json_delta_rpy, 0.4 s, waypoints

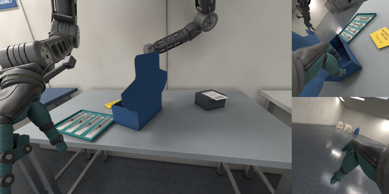R 480 -278 202, 32 24 -92, 94 -18 28, 72, tips 15 -12 123, 16 105 124, 6 43 74, -10 40 67. L -65 2 118, 10 9 -99, -71 71 -1, 20, tips 15 -22 124, 15 -71 125, 6 -44 74, -10 -40 67. Base. Camera 672 -141 366, -91 19 -37, 23 97 -6

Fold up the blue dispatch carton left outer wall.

{"right": {"position": {"x": 0.4, "y": -0.2, "z": 0.1}, "thumb": {"thumb_x": -0.2, "thumb_y": 0.3, "thumb_z": 0.1}, "index": {"index_x": 0.8, "index_y": 0.2, "index_z": 0.4}, "middle": {"middle_x": -0.1, "middle_y": -0.1, "middle_z": 0.5}, "ring": {"ring_x": 0.0, "ring_y": 0.0, "ring_z": -0.1}}, "left": {"position": {"x": 0.2, "y": 1.2, "z": -36.5}, "grip": 0.10, "thumb": {"thumb_x": 0.0, "thumb_y": -6.6, "thumb_z": 0.0}, "index": {"index_x": 0.2, "index_y": 8.6, "index_z": 0.1}, "middle": {"middle_x": -0.1, "middle_y": -0.1, "middle_z": 0.0}, "ring": {"ring_x": 0.2, "ring_y": 0.7, "ring_z": -0.3}}}
